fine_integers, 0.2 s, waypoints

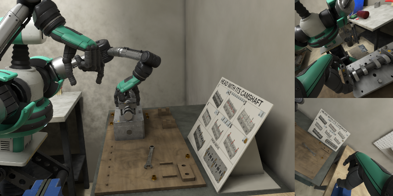R 348 -347 1215, 0 0 -100, 100 1 0, 30, tips 15 16 125, 15 78 126, 6 44 74, -10 40 66, -22 39 59. L 434 86 1023, 0 22 -97, 100 1 0, 49, tips 15 -3 125, 15 -88 125, 6 -45 62, -10 -42 56, -22 -42 51. Base. Camera 466 -1036 1341, 5 97 -26, 100 -6 -5
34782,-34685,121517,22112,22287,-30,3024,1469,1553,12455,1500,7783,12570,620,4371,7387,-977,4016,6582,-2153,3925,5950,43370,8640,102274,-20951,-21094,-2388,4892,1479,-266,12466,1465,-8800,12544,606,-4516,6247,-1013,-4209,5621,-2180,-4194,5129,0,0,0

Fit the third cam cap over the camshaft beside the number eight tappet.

34766,-34664,121527,22111,22286,-34,3038,1473,1559,12456,1501,7782,12568,613,4396,7412,-978,4018,6596,-2137,3925,5953,43361,8662,101549,-20954,-21090,-2387,3371,1554,-2019,12460,1594,-7063,12464,608,-4434,6304,-1059,-4161,5674,-2129,-4150,5160,1,-1,-1
